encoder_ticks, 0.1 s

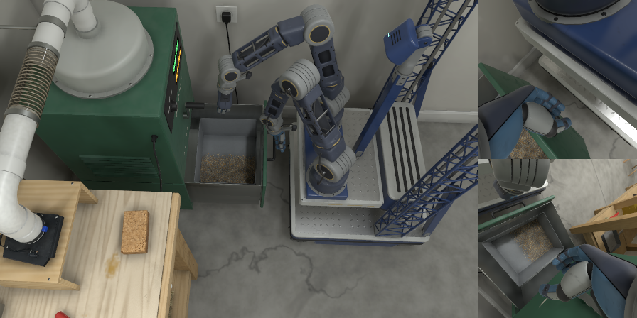R joints 37 15 47 113 -8 48 -83, 615 -117 505, 20 -51 -84, 0 85 -52, 39, tips 12 13 105, 18 65 105, 3 65 106, -10 65 102. L joints -40 30 0 140 17 23 -66, 368 -26 298, -18 64 -75, 15 77 62, 14, tips 13 -27 104, 17 -53 105, 3 -54 105, -10 -54 102. Torso joints 85. Camera 510 766 1818, 3 -43 -90, -100 -4 -1
2466,2214,2583,3329,1956,2591,1102,39,12,13,105,18,65,105,3,65,106,-10,65,102,1588,2388,2053,3644,2245,2304,1298,14,13,-27,104,17,-53,105,3,-54,105,-10,-54,102,85

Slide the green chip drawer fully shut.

2463,2180,2608,3293,1992,2623,1097,41,12,12,105,18,66,105,4,66,106,-10,68,102,1587,2467,2104,3656,2281,2218,1300,10,13,-32,103,17,-51,105,3,-53,105,-10,-54,102,85
